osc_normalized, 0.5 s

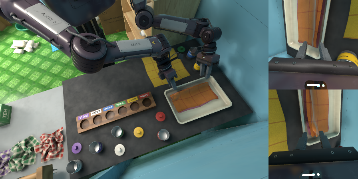R 516 120 78, 60 -2 -80, 75 -33 57, 34. L 597 299 80, 47 -33 -82, -75 34 -57, 34. Base. Camera 621 -205 693, -36 23 -91, 68 73 -8

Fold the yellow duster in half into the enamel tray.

[-0.318, 0.045, -0.042, 0.052, 0.315, -0.044, 0.25, -0.319, 0.040, -0.040, 0.178, 0.255, 0.033, 0.26, 0.000, 0.000, 0.000]
